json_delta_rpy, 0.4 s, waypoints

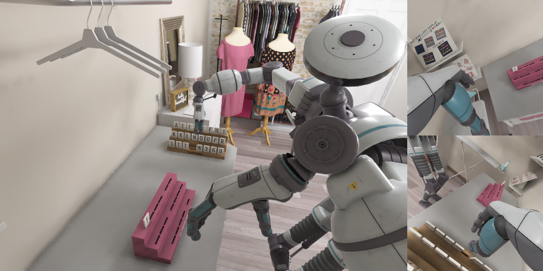R 543 -576 194, 0 -12 -99, 8 99 -12, 23, tips 21 36 153, 30 80 154, 5 80 155. L 458 380 496, -1 -1 -100, -100 1 1, 119, tips 21 14 152, 30 -130 154, 6 -130 154. Base. Camera 529 699 894, -1 -87 -50, -100 -2 5

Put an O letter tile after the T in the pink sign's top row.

{"right": {"position": {"x": -14.3, "y": -53.1, "z": -30.2}, "rotation": {"roll": -0.7, "pitch": -0.2, "yaw": -6.9}, "thumb": {"thumb_x": 0.0, "thumb_y": -0.2, "thumb_z": 0.0}, "index": {"index_x": 0.0, "index_y": -0.1, "index_z": 0.1}, "middle": {"middle_x": 0.0, "middle_y": -0.5, "middle_z": 0.0}}, "left": {"position": {"x": 0.4, "y": 0.1, "z": -0.5}, "rotation": {"roll": 0.1, "pitch": 0.1, "yaw": 0.0}, "thumb": {"thumb_x": -0.1, "thumb_y": 0.0, "thumb_z": 0.0}}, "base": {"forward": 0.0, "left": -0.2, "turn_left": 0.0}}
